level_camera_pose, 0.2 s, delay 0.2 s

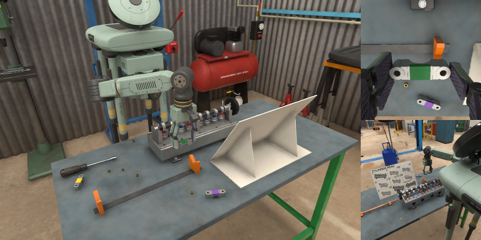R -1 501 780, 0 100 -1, 87 1 49, 70. Base. Camera 652, -1 47 88, 100 3 0
R500625445500600499587501549070 B500500500

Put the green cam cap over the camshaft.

R504617466499600499550501586066
